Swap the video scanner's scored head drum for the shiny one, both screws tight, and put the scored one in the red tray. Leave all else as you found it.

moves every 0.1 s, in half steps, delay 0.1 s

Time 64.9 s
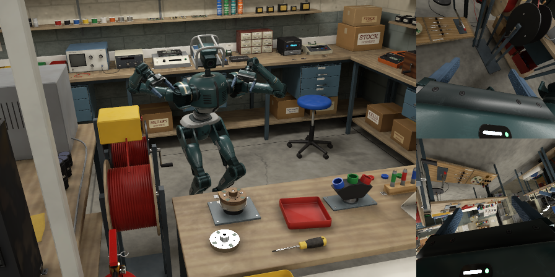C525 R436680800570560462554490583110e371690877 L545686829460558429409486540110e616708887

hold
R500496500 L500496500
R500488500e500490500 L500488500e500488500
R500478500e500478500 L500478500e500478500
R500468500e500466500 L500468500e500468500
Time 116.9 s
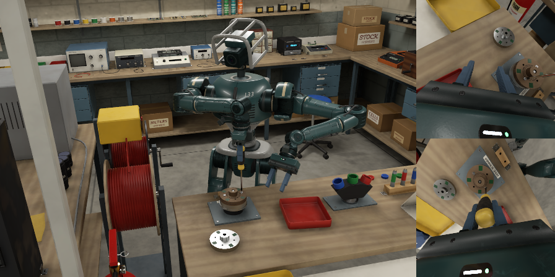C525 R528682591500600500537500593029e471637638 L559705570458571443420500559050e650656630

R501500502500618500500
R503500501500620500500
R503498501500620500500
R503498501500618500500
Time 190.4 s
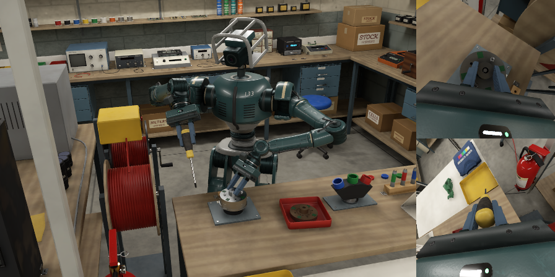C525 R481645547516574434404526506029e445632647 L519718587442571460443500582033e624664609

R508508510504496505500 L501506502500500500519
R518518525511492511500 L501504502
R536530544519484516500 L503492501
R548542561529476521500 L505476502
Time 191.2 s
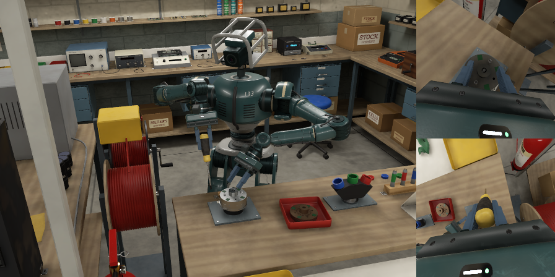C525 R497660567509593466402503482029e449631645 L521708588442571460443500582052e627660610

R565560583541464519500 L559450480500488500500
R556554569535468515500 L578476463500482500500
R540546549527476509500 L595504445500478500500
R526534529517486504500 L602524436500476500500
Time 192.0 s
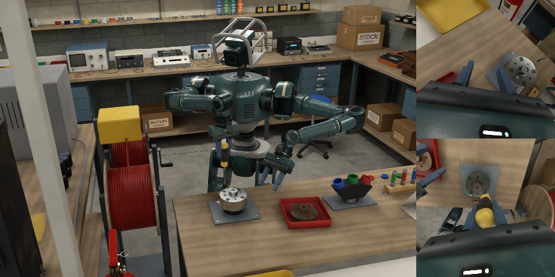C525 R512676586500600500411500454029e461636640 L555705571454570446423500564052e648656627

L519506489
hold
hold
hold
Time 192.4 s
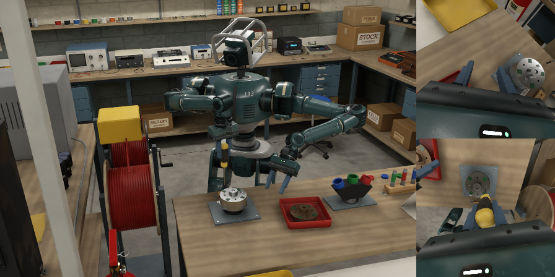C525 R512676586500600500411500454029e461637640 L558706569456570444422500562052e650655630

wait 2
R500510500
R501520502
R501526502
R500526500
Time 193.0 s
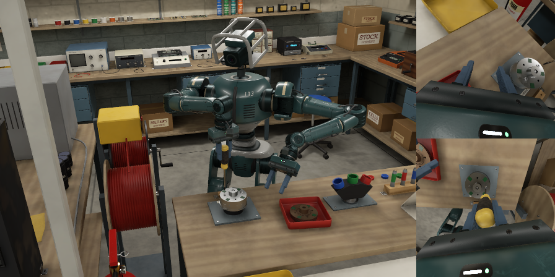C525 R512679586500600500411500454029e460638640 L558706569456570444422500562052e650655630

R500526500
R499524498500508500500
R497514499500548500500
R498506501500590500500
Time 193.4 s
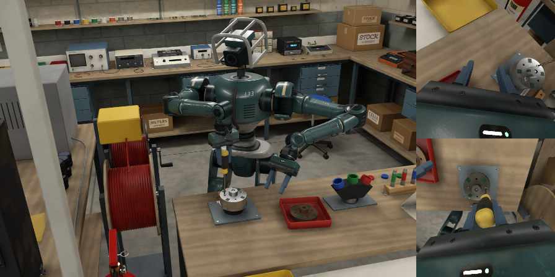C525 R512684586500600500409500459029e460640639 L558706569456570444422500562052e650655630

R498506501500612500500e495488504
R498506501502618499500
R498506501502620499500
R498506501502618499500
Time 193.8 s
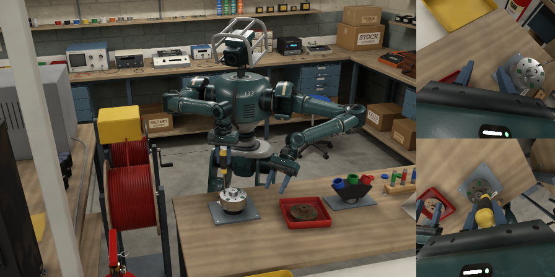C525 R511684586500600500408500538029e459638640 L558706569456570444422500562052e650655630

R499506503500618500500
R499506503500618500500
R501506502500618500500
R501506502502618499500
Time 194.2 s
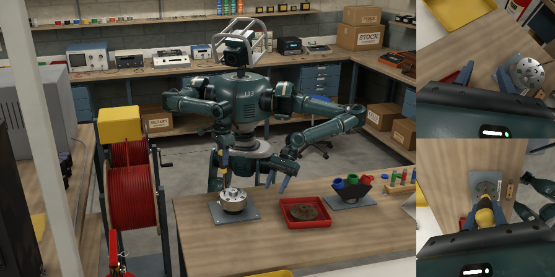C525 R511684587500600500468500595029e458637640 L558706569456570444422500562052e650655630

R501506502500618500500
R503506503500620500500
R503506501500620500500
R503506501500618500500
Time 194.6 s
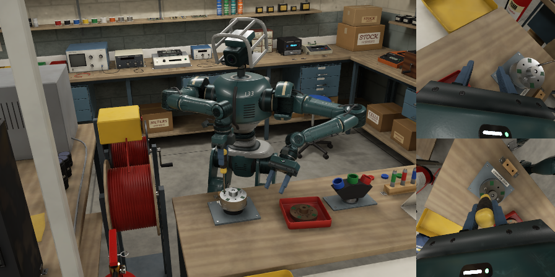C525 R511684588500600500551500586029e458635641 L558706569456570444422500562052e650655630

R503506501500618500500
R504506500500618500500
R504506499500618500500
R504506499500618500500
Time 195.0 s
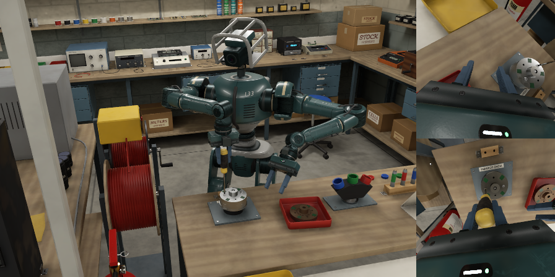C525 R511684588500600500598500518029e459633641 L558706569456570444422500562052e650655630

R504506499500618500500
R503506497500618500500e506484504
R503506497500618500500
R503506497500620500500
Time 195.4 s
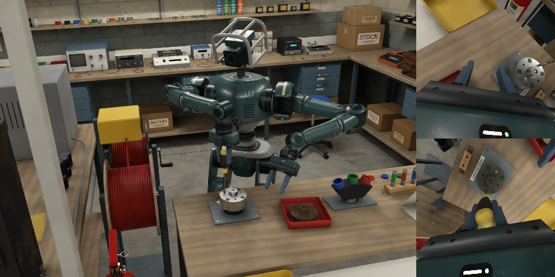C525 R512684588500600500578500437029e460631642 L558706569456570444422500562052e650655630

R501506497500620500500
R500506496500618500500
R500506496500618500500
R500506496500610500500
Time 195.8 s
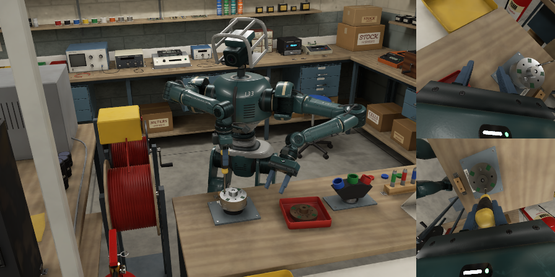C525 R512684587500600500503500400029e461628642 L558706569456570444422500562052e650655630

R499506498500570500500
R500506500500528500500
hold
hold
